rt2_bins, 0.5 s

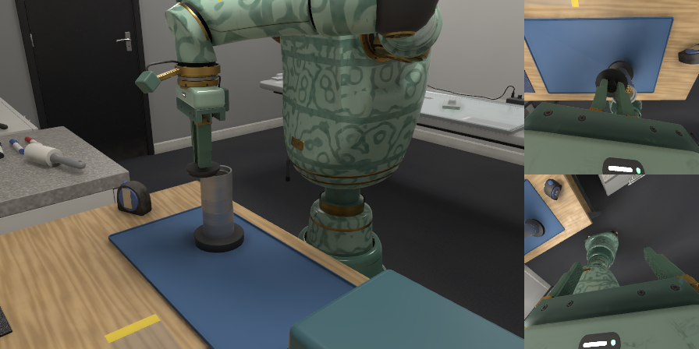R 353 -212 415, -1 0 -100, 0 -100 0, 110. L 476 253 189, 1 1 -100, 0 -100 -1, 16. Base. Camera 670 907 426, -39 -84 -37, -91 42 0

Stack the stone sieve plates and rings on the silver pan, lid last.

0 128 128 128 128 128 128 0 105 103 125 128 128 128 255 128 128 128
